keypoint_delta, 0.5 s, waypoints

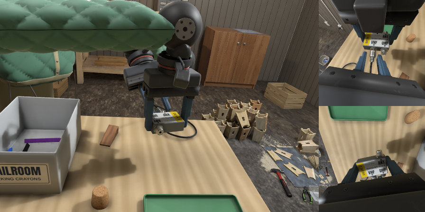R 44 266 454, 1 100 -3, -94 0 -33, 75. L 28 264 516, 41 65 -63, -91 26 -32, 30. Camera 372, 5 44 89, 99 -10 0

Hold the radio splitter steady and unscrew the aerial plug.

R500499500488500496512501504 L501503497521494506481506492
